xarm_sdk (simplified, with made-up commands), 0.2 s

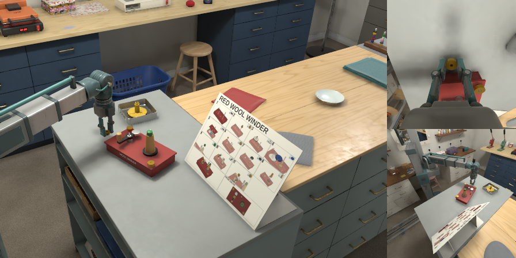R 493 -498 44, 0 0 -100, 56 -83 0, 24. Base. Camera -911 -515 986, 80 -20 -56, -22 -98 4
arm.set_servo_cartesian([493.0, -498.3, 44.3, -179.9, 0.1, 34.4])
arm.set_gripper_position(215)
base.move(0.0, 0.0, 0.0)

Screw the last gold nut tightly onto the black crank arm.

arm.set_servo_cartesian([468.3, -522.0, 83.3, -179.9, 0.1, 50.4])
arm.set_gripper_position(132)
